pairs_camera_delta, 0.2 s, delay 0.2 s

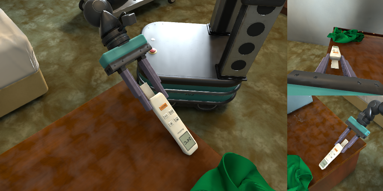R 31 13 609, 54 84 5, -74 51 -44, 45. Camera 561, 3 -63 -78

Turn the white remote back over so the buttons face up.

position x=-18 y=+14 z=+46 rotation rx=+19.0 ry=-13.2 rz=+11.6 grip=-7
